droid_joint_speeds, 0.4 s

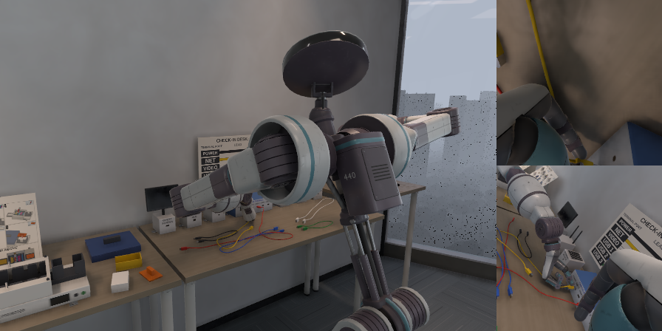R joints 40 100 -25 108 135 -44 -58, 590 -493 1087, 15 11 -98, 61 77 18, 9, tips 22 37 153, 23 79 155, 9 54 93. L joints 87 13 -87 77 54 -37 -132, 845 -230 846, 79 -59 -19, 36 20 91, 0, tips 19 -44 153, 25 -71 155, 9 -56 78. Torso joints 480. Base. Camera -573 737 1425, 81 -55 -18, -56 -83 0

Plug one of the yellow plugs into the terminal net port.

[0.00, 0.00, 0.00, 0.00, 0.00, 0.00, 0.00, 0.92, 0.000, 0.000, 0.000, 0.000, 0.000, 0.000, 0.000, 0.000, 0.000, 0.00, -0.02, 0.00, -0.04, 0.01, 0.01, -0.02, 1.00, 0.000, 0.000, 0.000, 0.000, 0.000, 0.000, 0.000, 0.000, 0.000, 0.000, 0.000, 0.000, 0.000]
